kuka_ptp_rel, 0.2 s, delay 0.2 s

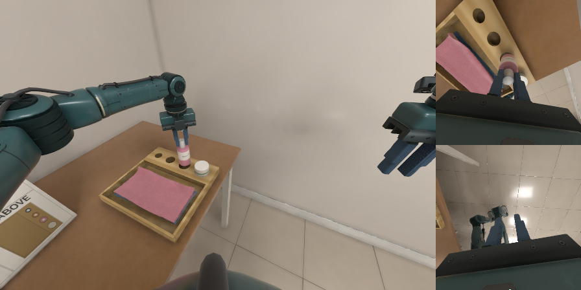R joints 131 80 -102 121 -69 110 -126, 321 -352 284, 0 1 -100, -18 -98 -1, 26. L joints 97 17 -99 58 99 -88 59, 592 121 154, 0 0 -100, 32 -95 0, 21. Torso joints 343. Base. Camera 116 -2 504, 79 -2 -61, -2 -100 0

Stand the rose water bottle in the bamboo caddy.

L: PTP_REL {A1 -1.02, A2 0.37, A3 -0.12, A4 0.60, A5 -0.66, A6 0.94, A7 0.26}
L: GRIP(12.7)
